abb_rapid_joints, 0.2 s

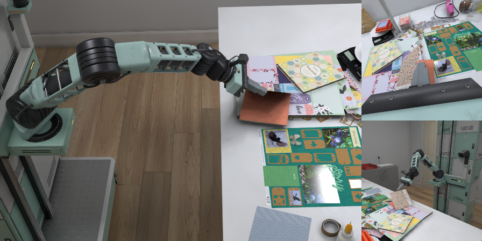R joints 29 45 54 96 -112 34 -88, 929 -64 130, 82 -2 -57, -2 -100 0, 0. Torso joints 476. Camera 784 -1249 1220, -7 70 -71, 100 4 -6
MoveAbsJ [28.7,45.4,54.0,95.8,-111.6,34.1,-88.0], vmax, fine, tool0;
g_MoveTo 0.0;
Set_torso [475.7];

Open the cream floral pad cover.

MoveAbsJ [23.7,44.4,54.5,91.0,-103.5,37.1,-94.2], vmax, fine, tool0;
